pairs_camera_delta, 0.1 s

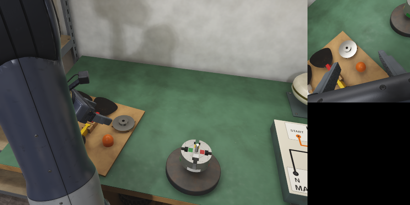R -160 30 756, 52 28 81, 64 50 -58, 80. Base. Camera 692, 2 -76 -65

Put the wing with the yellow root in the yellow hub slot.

position x=-44 y=+11 z=+37 rotation rx=-1.2 ry=-11.6 rz=-7.2 | base forward=+0 left=+0 turn_left=+0.0
